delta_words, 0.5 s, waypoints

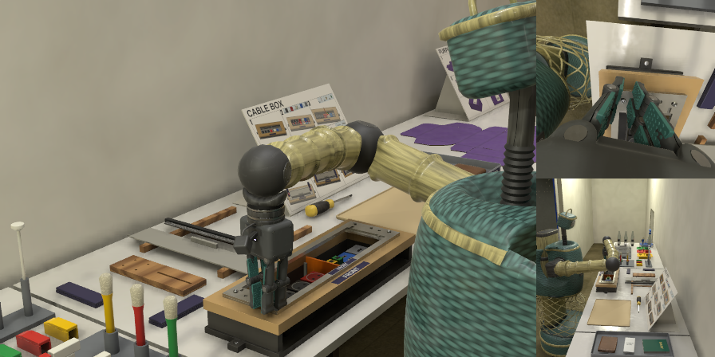R -12 604 1222, 0 100 0, -65 0 76, 17. Base. Camera 698, -1 30 95, 100 2 0

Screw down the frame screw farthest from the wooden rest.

R left 1 up 1 away 3 cw 18 close 17 B500500500
